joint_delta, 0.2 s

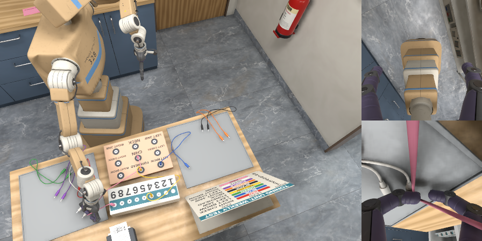R joints -1 40 55 73 -6 -97 -15, 128 -783 12, -27 -34 -90, 78 -62 0, 10, tips 0 -10 122, 0 17 131. L joints 118 -15 -102 79 -76 29 -86, 348 -16 187, 0 0 -100, 0 -100 0, 126, tips 0 75 146, 0 -74 147. Torso joints 530. Base. Camera 520 -963 1310, 3 48 -88, 100 0 3

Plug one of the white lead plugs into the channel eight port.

R490494516494499518493502t500495508i500495500 L501499499497500502498500 B500500500
